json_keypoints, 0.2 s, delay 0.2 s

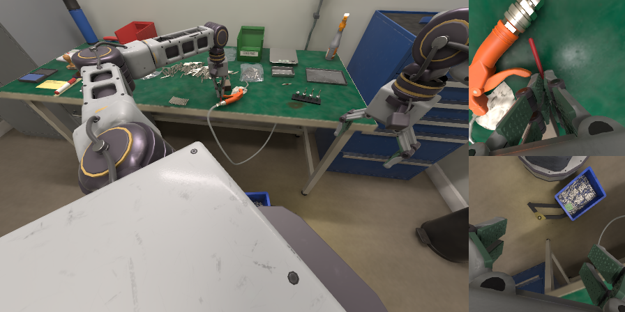R 497 102 148, 0 0 -100, 0 100 0, 112. L 463 707 17, 1 0 -100, -88 48 -1, 5. Camera 70 64 465, 37 50 -78, 80 -60 0
{"right": {"points": [497.4, 101.8, 267.9, 497.1, 35.6, 148.0, 497.0, 167.6, 147.7]}, "left": {"points": [461.3, 706.9, 137.5, 451.6, 713.3, 17.4, 473.7, 701.2, 17.6]}}

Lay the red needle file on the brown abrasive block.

{"right": {"points": [497.3, 101.7, 267.8, 497.1, 35.6, 147.9, 497.0, 167.6, 147.8]}, "left": {"points": [460.0, 708.2, 138.3, 452.7, 713.4, 18.2, 470.2, 703.8, 18.3]}}
